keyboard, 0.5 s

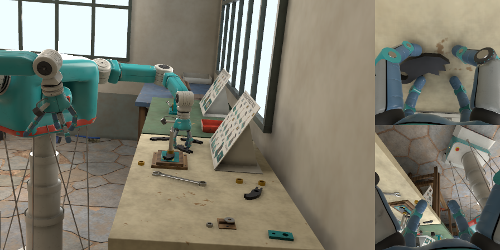R -362 343 1239, 8 96 27, -52 -19 83, 118, tips 0 -98 106, 99 0 106, 0 33 123, -33 0 124. L 12 537 1840, 0 100 1, -78 0 63, 58, tips 0 35 123, 37 0 123, 0 -36 123, -37 0 123. Base. Camera 549, 2 23 97, 100 -8 0

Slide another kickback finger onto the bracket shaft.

L> x19 thumb 0 -10 0 index -5 0 0 middle 0 6 0 ring 6 0 0
